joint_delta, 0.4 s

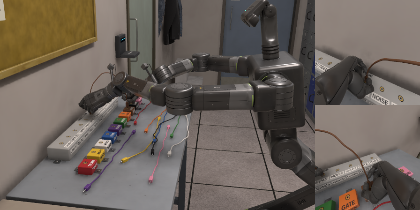R joints 95 37 -90 97 -144 64 -52, 675 -118 879, 44 51 -74, 76 -65 0, 8, tips 19 29 106, 19 60 108, 6 45 63, -10 43 56, -22 42 51. L joints 96 11 -87 52 45 -51 110, 797 38 897, 43 -51 -74, -77 -64 0, 9, tips 19 -30 106, 19 -61 108, 6 -46 62, -10 -43 56, -22 -42 51. Torso joints 182. Base. Camera 296 1335 1376, 14 -94 -32, -99 -15 1

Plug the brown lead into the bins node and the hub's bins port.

R502499501499504501497499t499501500i500502500m500499510r500497507l501497506 L500500502500502499498499t500499500i499498500m500502510r501503506l500502506 B500500500
